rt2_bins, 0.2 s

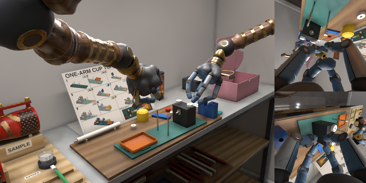R 506 -160 120, 4 71 -70, 74 46 50, 30, tips 0 -25 179, 25 0 179, 0 25 179, -25 0 179. L 537 45 186, 17 -72 -68, 34 69 -64, 0, tips 0 30 179, 9 3 178, 0 26 114, -23 -10 179. Base. Camera -145 686 515, 74 -59 -32, -63 -77 -5

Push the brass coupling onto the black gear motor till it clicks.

0 128 128 128 128 128 128 216 128 128 128 128 128 128 128 128 128 128 128 128 141 149 130 159 88 112 255 128 128 128 128 128 128 128 128 128 128 128 128 128 128 128
